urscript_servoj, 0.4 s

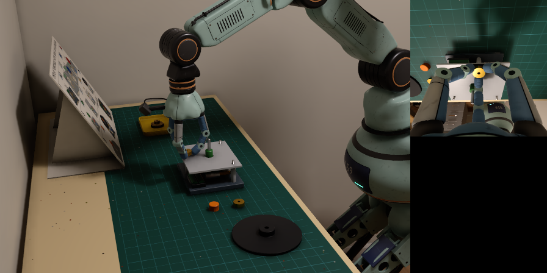R joints -14 33 70 -2 68 136, 561 139 76, -1 0 -100, -52 -85 0, 19, tips 0 -17 146, 15 9 146, -15 9 146. Torso joints 187. Base. Camera 779 1306 621, -20 -90 -40, -97 23 -3
servoj([-0.2406, 0.5768, 1.2162, -0.0430, 1.1800, 2.3710])
rq_move(221)
set_thumb([0.000, -0.017, 0.146])
set_index([0.015, 0.009, 0.146])
set_middle([-0.015, 0.009, 0.146])
set_torso([0.187])
set_base([0.000, 0.000, 0.0000])

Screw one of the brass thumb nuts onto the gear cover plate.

servoj([-0.2426, 0.5767, 1.2195, -0.0508, 1.1756, 2.9009])
rq_move(207)
set_thumb([0.000, -0.022, 0.146])
set_index([0.019, 0.011, 0.146])
set_middle([-0.019, 0.011, 0.147])
set_base([0.000, 0.000, 0.0001])
